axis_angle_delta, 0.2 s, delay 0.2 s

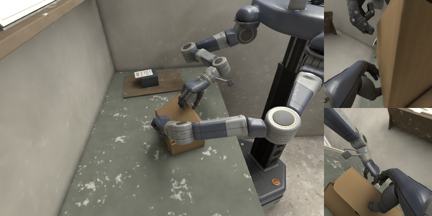R 504 -1 1002, 49 10 -86, 85 17 50, 56, tips 17 7 125, 24 77 125, 6 78 125, -10 40 66, -22 39 60. L 653 23 920, 33 -34 -88, 14 94 -31, 25, tips 15 -27 125, 24 -67 125, 6 -66 125, -10 -40 66, -22 -39 60. Base. Camera 800 626 1575, -21 -74 -64, -94 34 -9

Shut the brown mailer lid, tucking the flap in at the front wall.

right position: 0.6 -0.4 -0.6; rotation: 0.18 -0.98 0.00 11.0; gripper: 0.0; thumb: 0.1 4.4 -1.1; index: -0.2 -2.3 -0.5; middle: -0.1 -2.1 -0.6; ring: 0.0 0.0 -0.5; little: 0.1 0.0 -0.4
left position: 0.0 -0.1 0.0; rotation: 0.51 -0.47 -0.72 0.2; gripper: 2.4; thumb: 0.0 -0.1 -0.1; index: 0.1 0.0 0.1; middle: 0.0 0.0 0.0; ring: 0.0 0.1 -0.1; little: 0.0 0.0 0.0
base: 0.0 0.0 0.0
